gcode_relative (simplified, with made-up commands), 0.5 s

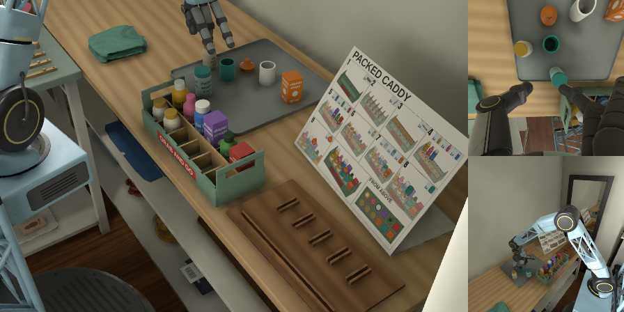R 701 122 979, 0 -4 -100, -23 -97 4, 50, tips 0 -38 175, 30 125 157, 0 35 178, -30 125 157. Base. Camera -223 -967 1778, 52 53 -67, 72 -70 0

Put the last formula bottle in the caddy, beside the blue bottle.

G91 G1 X62.3 Y37.7 Z-36.8 A0.2 B0.5 C7.7 S49.9
